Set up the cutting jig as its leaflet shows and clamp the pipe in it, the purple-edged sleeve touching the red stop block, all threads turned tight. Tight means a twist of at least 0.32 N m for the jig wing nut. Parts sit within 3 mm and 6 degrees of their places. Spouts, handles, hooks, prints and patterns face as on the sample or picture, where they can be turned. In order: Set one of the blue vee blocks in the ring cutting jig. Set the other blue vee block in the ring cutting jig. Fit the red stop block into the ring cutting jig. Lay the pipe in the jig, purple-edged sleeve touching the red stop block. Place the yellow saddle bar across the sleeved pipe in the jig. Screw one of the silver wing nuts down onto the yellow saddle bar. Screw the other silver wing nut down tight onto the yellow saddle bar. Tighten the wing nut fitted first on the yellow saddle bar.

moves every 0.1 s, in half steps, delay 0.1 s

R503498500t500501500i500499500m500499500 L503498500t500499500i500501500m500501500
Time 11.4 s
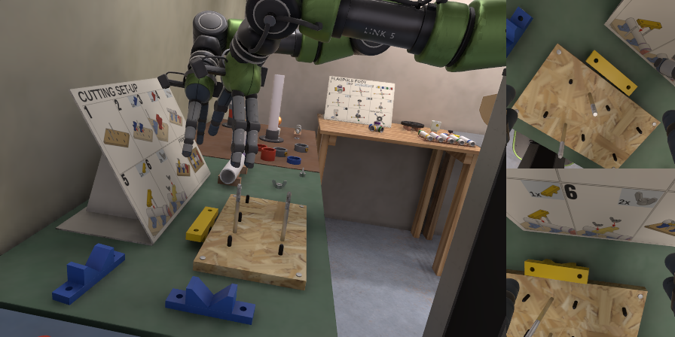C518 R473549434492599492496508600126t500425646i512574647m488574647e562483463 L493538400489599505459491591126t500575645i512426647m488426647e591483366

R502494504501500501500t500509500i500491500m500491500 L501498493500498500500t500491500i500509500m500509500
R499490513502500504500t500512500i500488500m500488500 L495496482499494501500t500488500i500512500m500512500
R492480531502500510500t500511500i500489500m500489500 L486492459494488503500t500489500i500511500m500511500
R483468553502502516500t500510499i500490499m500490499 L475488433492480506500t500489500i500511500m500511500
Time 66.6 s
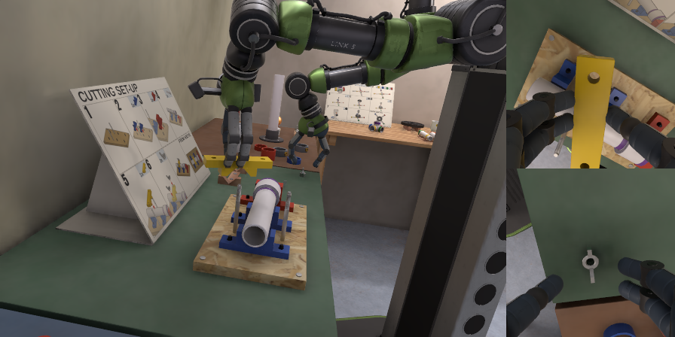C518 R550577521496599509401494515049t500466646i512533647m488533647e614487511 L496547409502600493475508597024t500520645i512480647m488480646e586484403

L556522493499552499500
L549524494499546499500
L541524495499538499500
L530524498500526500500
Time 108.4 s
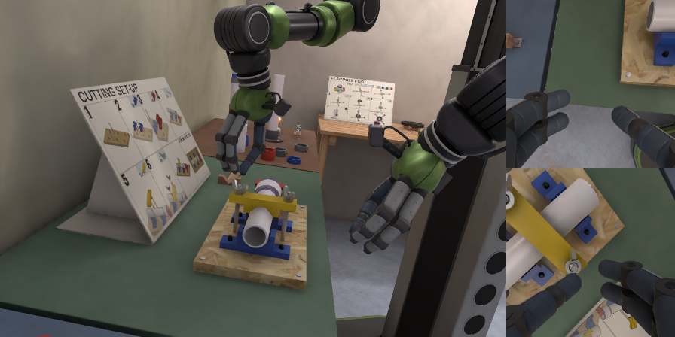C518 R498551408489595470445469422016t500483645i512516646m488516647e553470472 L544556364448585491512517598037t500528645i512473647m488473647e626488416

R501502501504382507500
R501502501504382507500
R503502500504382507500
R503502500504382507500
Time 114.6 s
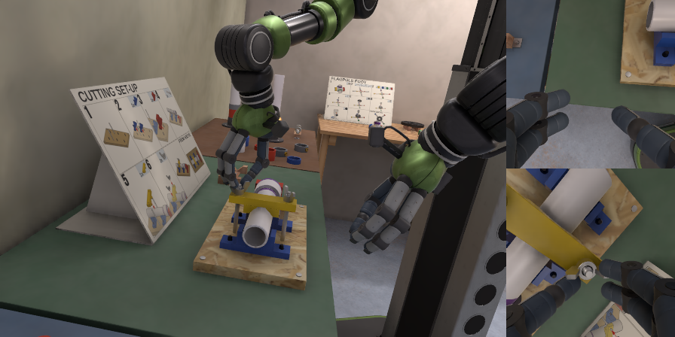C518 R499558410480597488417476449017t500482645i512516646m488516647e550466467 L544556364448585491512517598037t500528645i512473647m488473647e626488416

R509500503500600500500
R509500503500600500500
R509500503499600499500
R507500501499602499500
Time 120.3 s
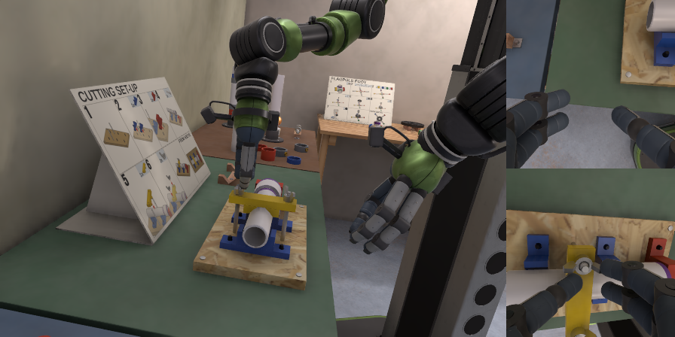C518 R502555409499597523496477597015t500484645i512517647m488516647e558475475 L544556364448585491512517598037t500528645i512473647m488473647e626488416

R520486497516426529500t500498501
R523492497519410535500
R527496498522402538500
R527498501521396536500
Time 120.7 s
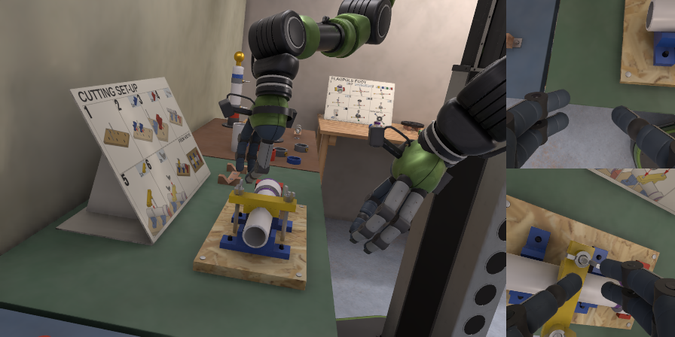C518 R504553408477594526468467589016t500483646i512517647m488516647e563477476 L544556364448585491512517598037t500528645i512473647m488473647e626488416

R527500501522394532500
R526500502520392522500
R524500501522390512500
R524498501523388505500
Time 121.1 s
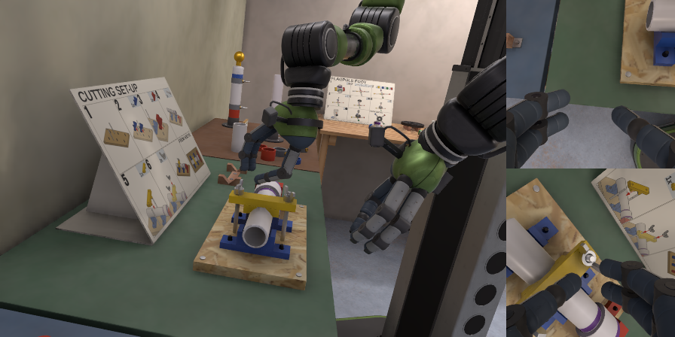C518 R507552408448584515434449555016t500483646i512516647m488516647e571481481 L544556364448585491512517598037t500528645i512473647m488473647e626488416

R523498499524388498500
R523498499524388495500
R521498501525388494500
R521500501525386494500
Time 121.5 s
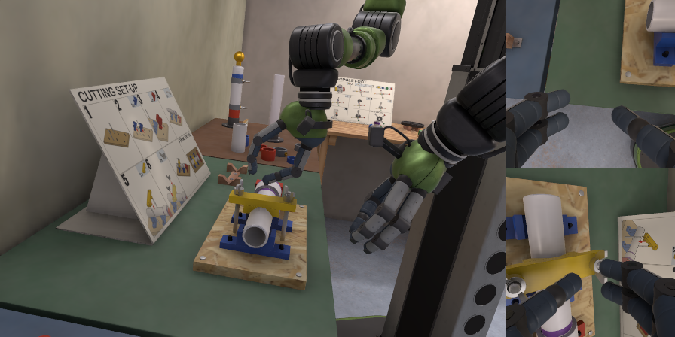C518 R510552407445583492417445501016t500483646i512516647m488516647e573483483 L544556364448585491512517598037t500528645i512473647m488473647e626488416

R521498501525386494500
R520498499525386491500
R520498499525388491500
R521498498527388492500
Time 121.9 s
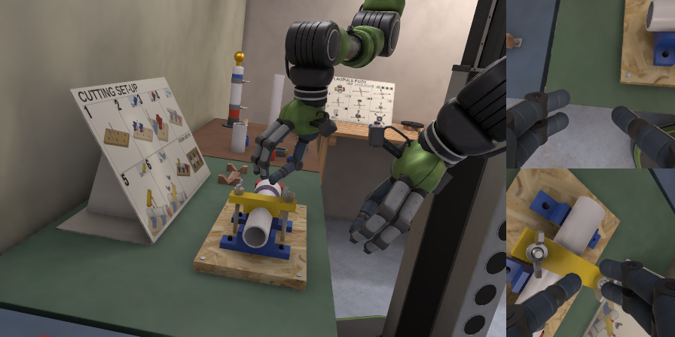C518 R513552406458587473432451446016t500483646i512516647m488516647e572482483 L544556364448585491512517598037t500528645i512473647m488473647e626488416

R520496497525388494500
R521498498525386494500
R520498497525386494500
R520498497525386494500
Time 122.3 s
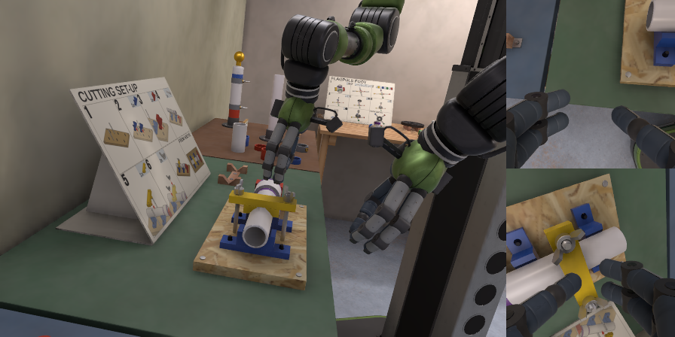C518 R516552406481592467475463411016t500483646i512516647m488516647e570481480 L544556364448585491512517598037t500528645i512473647m488473647e626488416

R520498497525388494500
R518496495524396495500
R517498497521406495500
R514498500517428497500
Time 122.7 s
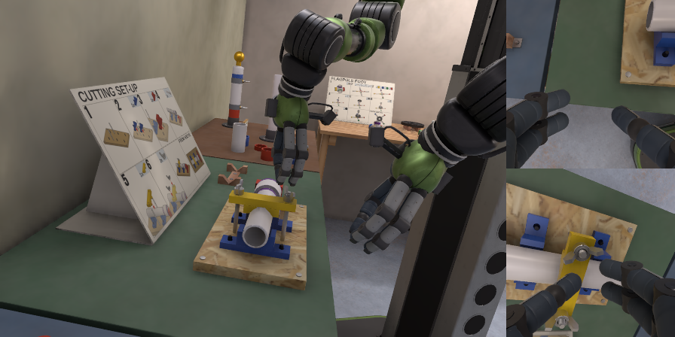C518 R520552405502597474531475408016t500483646i512516647m488516647e569478475 L544556364448585491512517598037t500528645i512473647m488473647e626488416

R511498500511448497500
R507498501507470498500
R504498501
hold
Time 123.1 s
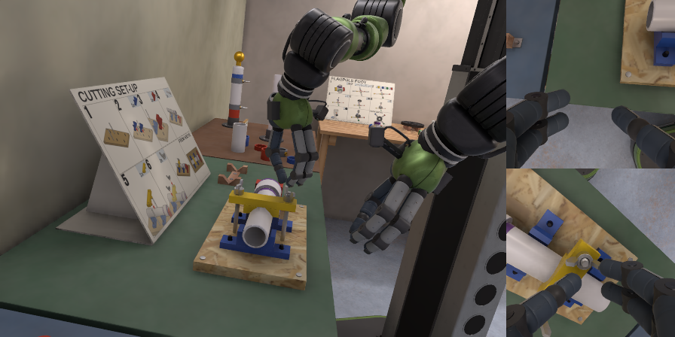C518 R522552405511598484559481422016t500483646i512516647m488516647e569477473 L544556364448585491512517598037t500528645i512473647m488473647e626488416

hold
hold
R501504501
R501512501500502500500
R501522501
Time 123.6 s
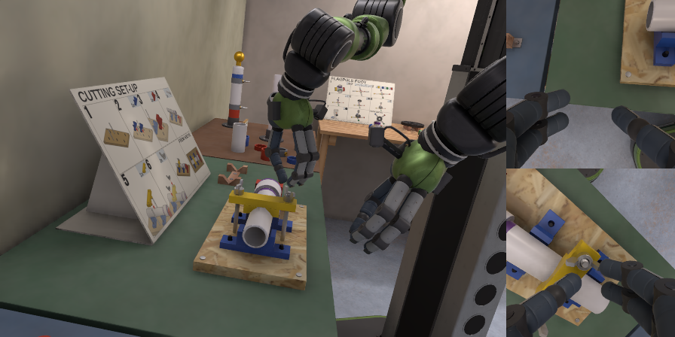C518 R522553404511598485561481423016t500483646i512516647m488516647e569477472 L544556364448585491512517598037t500528645i512473647m488473647e626488416

R501528501500504500500
R501528501
R503524503
R502516504500510500500
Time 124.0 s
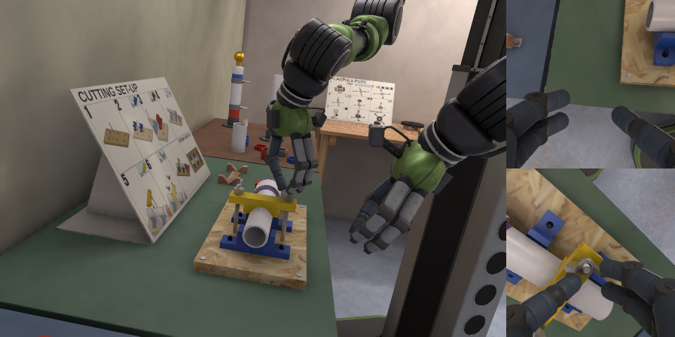C518 R522556404511598485560481422016t500483646i512516647m488516647e568476471 L544556364448585491512517598037t500528645i512473647m488473647e626488416

R502508504501524501500
R502502504501542501500
R500500506500556500500
R502500507500572500500t500499500
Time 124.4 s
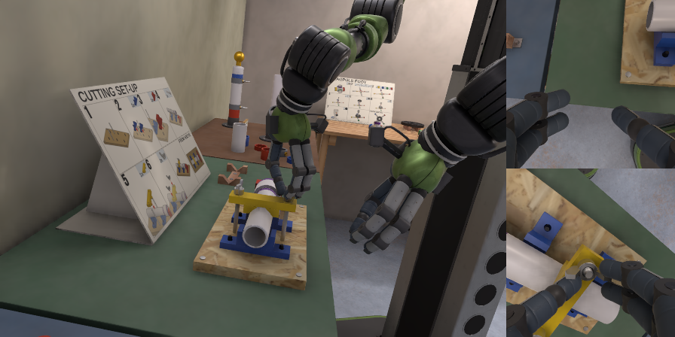C518 R522558404509598485552482416016t500483646i512516647m488516647e567475470 L544556364448585491512517598037t500528645i512473647m488473647e626488416

R502500507500584500500
R503498508500592500500
R503498508500596500500
R503498508500598500500
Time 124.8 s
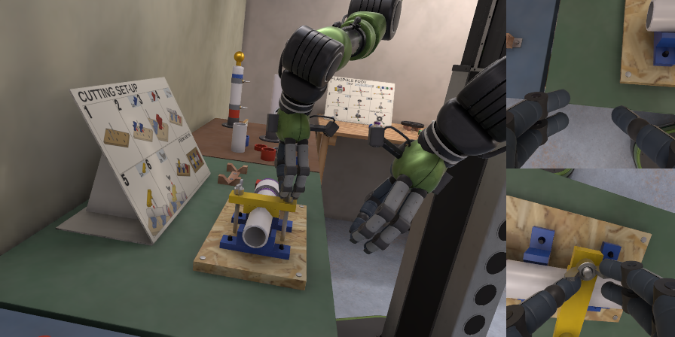C518 R521558405502598482515482403017t500483645i512516647m488516647e565474469 L544556364448585491512517598037t500528645i512473647m488473647e626488416

R504500507500598500500i500500499
R504500507500598500500
R504498507501598499500
R504498507499600499500
